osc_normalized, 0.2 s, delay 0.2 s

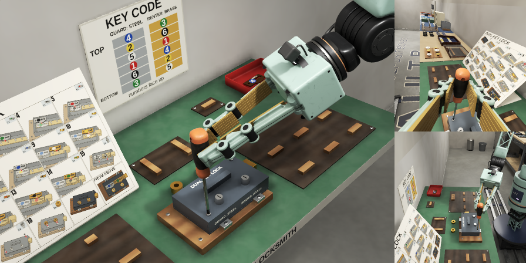R 819 239 224, 74 49 -46, 56 -83 2, 32. Base. Camera 620 887 750, 26 -77 -59, -96 -26 -8

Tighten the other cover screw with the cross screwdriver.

[-0.001, 0.012, 0.000, -0.002, -0.008, -0.231, 0.83, 0.000, 0.000, 0.000]
